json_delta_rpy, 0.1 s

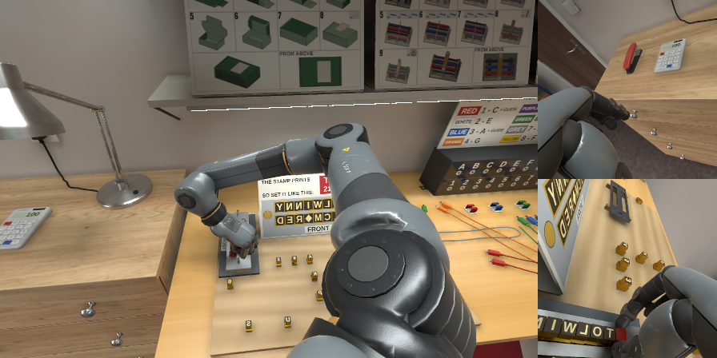R 420 -345 927, 0 0 -100, -94 -33 0, 5, tips 16 32 123, 25 60 125, 6 45 64, -14 43 56. L 569 208 1182, 0 0 -100, -100 0 0, 96, tips 17 13 122, 29 -106 123, 6 -107 125, -18 -107 121. Base. Head -51 38. Camera 105 -67 1493, 50 -62 -61, -78 -63 0

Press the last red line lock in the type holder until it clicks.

{"right": {"position": {"x": 0.0, "y": 0.0, "z": 6.0}}}
